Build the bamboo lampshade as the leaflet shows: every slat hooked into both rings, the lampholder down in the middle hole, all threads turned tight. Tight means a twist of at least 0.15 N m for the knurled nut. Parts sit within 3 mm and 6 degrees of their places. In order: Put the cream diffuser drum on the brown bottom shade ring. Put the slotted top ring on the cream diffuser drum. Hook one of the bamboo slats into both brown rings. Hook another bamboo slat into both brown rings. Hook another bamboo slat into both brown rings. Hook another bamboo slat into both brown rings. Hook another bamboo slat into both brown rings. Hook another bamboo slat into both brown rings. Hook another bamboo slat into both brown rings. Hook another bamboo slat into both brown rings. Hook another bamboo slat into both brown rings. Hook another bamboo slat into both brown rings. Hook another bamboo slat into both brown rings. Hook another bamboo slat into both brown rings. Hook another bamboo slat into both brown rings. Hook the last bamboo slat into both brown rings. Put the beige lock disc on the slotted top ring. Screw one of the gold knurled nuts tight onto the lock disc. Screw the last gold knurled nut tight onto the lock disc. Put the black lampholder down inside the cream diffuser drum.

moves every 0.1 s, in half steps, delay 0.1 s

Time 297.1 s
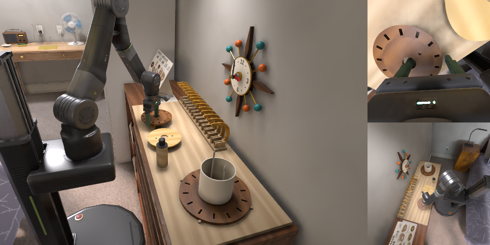C530 R465654519500600500467500406086e433512495

R498500498
hold
hold
R500498498500500500460
R500498498500500500490
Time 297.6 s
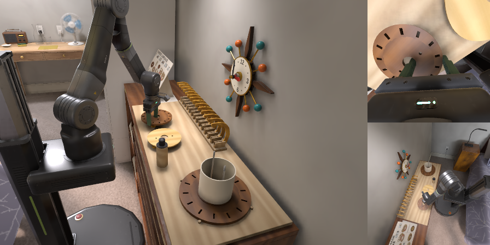C530 R465654519500600500467500406069e433512496

R500498498500500500490
R498498498502500500490
hold
hold
hold
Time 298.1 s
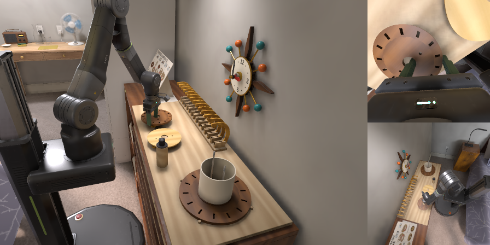C530 R465654519500600500467500406069e433512495

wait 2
R500480498
R501460496
R505448487
R512448472
